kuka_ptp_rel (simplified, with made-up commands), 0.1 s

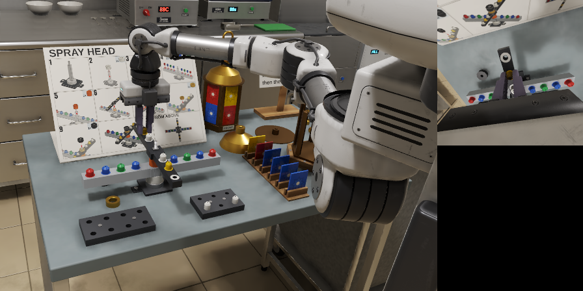R joints 52 98 -93 79 -81 89 49, 825 -121 120, 0 2 -100, -37 -93 -1, 13. Torso joints 639. Base. Camera 76 507 590, 56 -69 -46, -75 -66 9

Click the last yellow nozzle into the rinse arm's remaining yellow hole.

GRIP(24.5)
